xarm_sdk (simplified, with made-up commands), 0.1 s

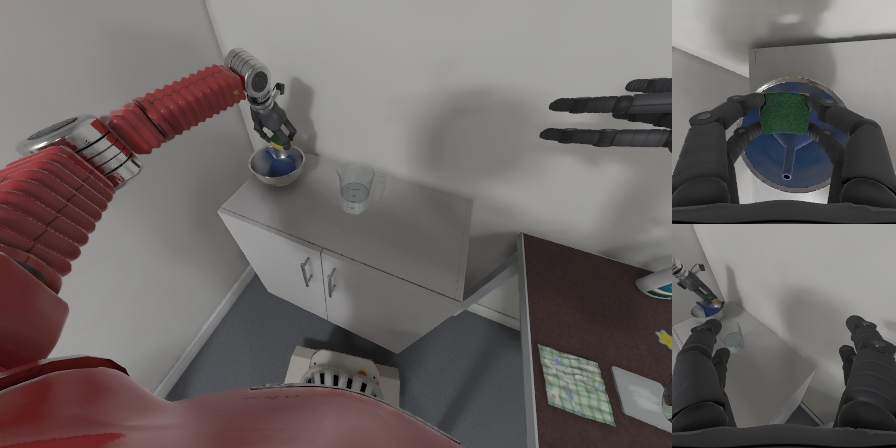R 507 -284 383, 80 49 -35, 53 -85 3, 126, tips 18 -74 147, 18 74 147, -18 74 147, -18 -74 147. L 729 321 136, 42 4 -91, -25 -95 -16, 43, tips 19 31 147, 18 -28 147, -18 -30 147, -18 32 147. Camera 120 15 533, 60 12 -79, 19 -98 0
right.set_servo_cartesian([507.2, -284.1, 382.7, 175.4, -69.5, 36.1])
right.set_gripper_position(850)
right.move_thumb(18.4, -73.8, 146.7)
right.move_index(18.4, 73.7, 146.7)
right.move_middle(-18.4, 73.7, 146.7)
right.move_ring(-18.4, -73.6, 146.7)
left.set_servo_cartesian([729.0, 321.1, 135.5, -169.8, -22.9, -18.7])
left.set_gripper_position(292)
left.move_thumb(18.5, 30.9, 146.5)
left.move_index(18.4, -28.4, 146.6)
left.move_middle(-18.4, -29.8, 147.0)
left.move_ring(-18.4, 31.7, 147.1)

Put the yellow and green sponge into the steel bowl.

right.set_servo_cartesian([507.1, -284.1, 382.6, 175.4, -69.6, 36.1])
left.set_servo_cartesian([729.8, 321.1, 123.9, -169.8, -22.9, -18.7])
left.set_gripper_position(274)
left.move_thumb(18.5, 30.2, 146.0)
left.move_index(18.4, -26.5, 145.9)
left.move_middle(-18.4, -26.9, 146.2)
left.move_ring(-18.4, 29.1, 146.8)
